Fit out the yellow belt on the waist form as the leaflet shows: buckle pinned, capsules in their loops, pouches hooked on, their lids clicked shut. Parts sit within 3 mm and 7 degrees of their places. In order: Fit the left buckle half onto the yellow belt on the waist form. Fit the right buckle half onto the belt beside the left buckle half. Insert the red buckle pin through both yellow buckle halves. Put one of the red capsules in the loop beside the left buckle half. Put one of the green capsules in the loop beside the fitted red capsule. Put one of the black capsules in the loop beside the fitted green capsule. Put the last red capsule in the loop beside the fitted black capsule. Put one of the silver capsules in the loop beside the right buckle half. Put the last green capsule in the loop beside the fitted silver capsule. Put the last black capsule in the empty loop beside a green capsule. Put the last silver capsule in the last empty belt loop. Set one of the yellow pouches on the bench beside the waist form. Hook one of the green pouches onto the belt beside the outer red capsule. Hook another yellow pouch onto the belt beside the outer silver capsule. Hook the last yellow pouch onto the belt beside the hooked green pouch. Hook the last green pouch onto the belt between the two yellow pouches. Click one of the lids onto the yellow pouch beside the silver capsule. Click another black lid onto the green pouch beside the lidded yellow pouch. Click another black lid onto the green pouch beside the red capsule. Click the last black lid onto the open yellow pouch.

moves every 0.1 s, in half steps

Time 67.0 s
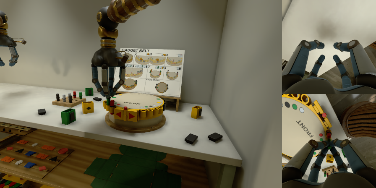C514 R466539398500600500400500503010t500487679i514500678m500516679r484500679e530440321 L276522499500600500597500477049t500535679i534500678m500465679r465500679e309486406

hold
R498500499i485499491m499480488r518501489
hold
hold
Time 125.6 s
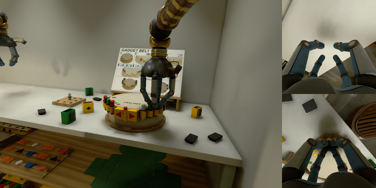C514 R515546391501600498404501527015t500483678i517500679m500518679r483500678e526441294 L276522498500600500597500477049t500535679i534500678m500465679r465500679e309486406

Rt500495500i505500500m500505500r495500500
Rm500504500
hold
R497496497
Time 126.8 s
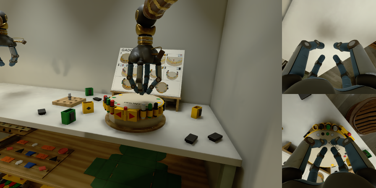C514 R499535401501600498404501527024t500478679i522500679m500522679r478500679e529440303 L276522498500600500597500477049t500535679i534500678m500465679r465500679e309487406

R406506553
R405506554500502500500
R407504553501504502500
R409504555501506502500
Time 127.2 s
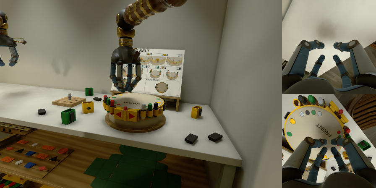C514 R479536413500600498404501529024t500478679i522500679m500522679r478500679e525448320 L276522499500600500597500477049t500535679i534500678m500465679r465500679e309487406

R407504555502508499500
R407506553502508499500
R408506553502510499500
R407506553502510499500
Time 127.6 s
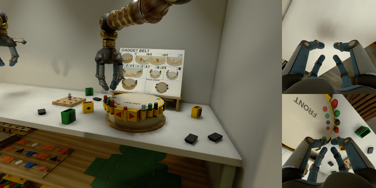C514 R461538424500600498406501535024t500478679i522500679m500522679r478500679e517457338 L276522499500600500597500477049t500535679i534500678m500465679r465500679e309487406

R409506555502510499500
R408506553502510501500
R408506553502510501500
R408504553502508499500
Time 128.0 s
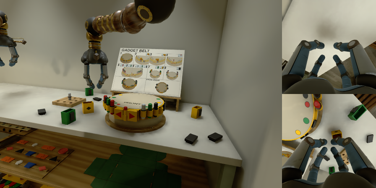C514 R438539439500600498410501543024t500478679i522500679m500522679r478500679e505464356 L276522499500600500597500477049t500535679i534500678m500465679r465500679e309487406

R408504553502508499500
R408506553504508501500e437510576
R409506555504506501500e435504577
R411506554502504501500e431500576
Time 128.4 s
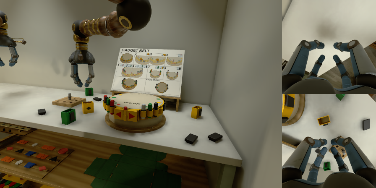C514 R420541450500600499412501547024t500478679i522500679m500522679r478500679e491467373 L276522499500600500597500477049t500535679i534500678m500465679r465500679e309487406

R410506552
R410504552
R414506551
R424510549
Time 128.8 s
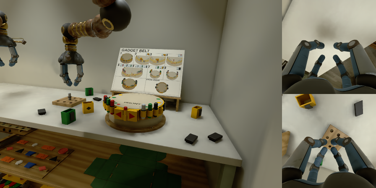C514 R398543463500600498412501548024t500478679i522500679m500522679r478500679e474466389 L275522499500600500597500477049t500535679i534500678m500465679r465500679e309487406

R441514536
R460518523e461490531
R483516513
R497512505
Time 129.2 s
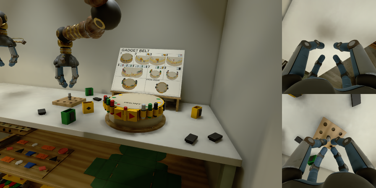C514 R390547468500600499412501548024t500478679i522500679m500522679r478500679e465464396 L275522499500600500597500477049t500535679i534500678m500465679r465500679e309487406

hold
R503500497
hold
hold
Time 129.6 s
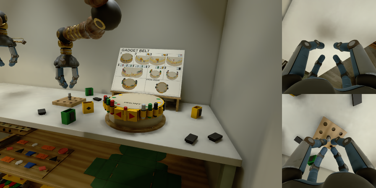C514 R390548468500600500412500548024t500478679i522500679m500522679r478500679e465465396 L275522499500600500597500477049t500535679i534500678m500465679r465500679e309487406

hold
hold
R503498497
R505498495
R505498495
